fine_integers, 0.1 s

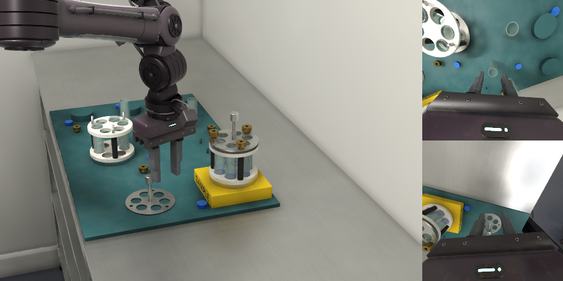R 450 -334 132, -1 0 -100, -94 -34 1, 35. L 539 61 119, 0 0 -100, 51 86 0, 39. Base. Camera 173 -1420 748, 29 85 -44, 95 -32 0
45034,-33404,13180,25706,-18008,-96,3534,53916,6122,11869,-8280,-30295,-31,3857,0,0,0

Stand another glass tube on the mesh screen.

45052,-33385,13178,25702,-18006,-96,3534,54051,6104,11420,-8278,-30326,-53,3857,-5,6,-2
